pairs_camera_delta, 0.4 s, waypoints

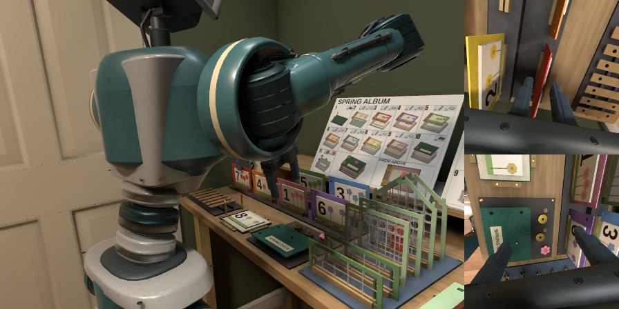R 149 82 833, 25 89 37, 66 -44 61, 94. L 45 51 1248, 11 97 22, -85 21 -48, 26. Base. Camera 409, -7 -98 -20

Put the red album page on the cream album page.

L: position x=+2 y=+26 z=+6 rotation rx=+0.0 ry=+0.5 rz=+0.1 grip=-26 | base forward=+0 left=+0 turn_left=+0.0
